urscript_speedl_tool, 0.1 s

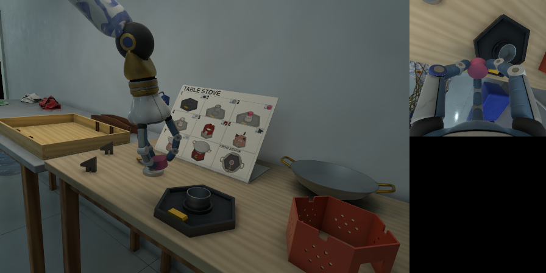R -91 194 531, 21 97 9, 70 -9 -71, 35, tips 0 -25 147, 22 13 147, -24 13 147. Base. Camera 312, 2 24 97, 100 -10 0

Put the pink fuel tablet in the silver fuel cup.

speedl(in_tool([0.128, 0.174, 0.031, 0.26, -0.40, -0.28]), a=5)
rq_move(219)
set_thumb([0.000, 0.000, 0.000])
set_index([0.000, 0.000, 0.000])
set_middle([0.000, 0.000, 0.000])
set_base([0.000, 0.000, 0.00])
